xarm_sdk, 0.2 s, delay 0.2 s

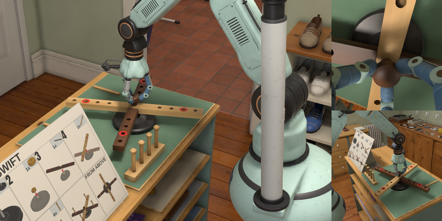R 472 -57 959, 1 0 -100, 4 -100 0, 27, tips 0 -22 145, 19 10 145, -18 11 145. Base. Camera -315 1208 1863, 39 -74 -54, -88 -48 2
arm.set_servo_cartesian([472.3, -57.2, 958.8, -179.9, -0.8, 2.5])
arm.set_gripper_position(163)
arm.move_thumb(0.0, -21.8, 145.1)
arm.move_index(18.9, 10.4, 145.1)
arm.move_middle(-18.4, 11.3, 145.0)
base.move(0.0, 0.0, 0.0)

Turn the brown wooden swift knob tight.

arm.set_servo_cartesian([472.5, -57.2, 958.9, -179.3, -0.4, -48.3])
arm.set_gripper_position(75)
arm.move_thumb(0.0, -2.2, 135.3)
arm.move_index(-6.0, -2.6, 130.1)
arm.move_middle(4.7, -4.3, 130.1)
base.move(-0.1, 0.1, 0.0)
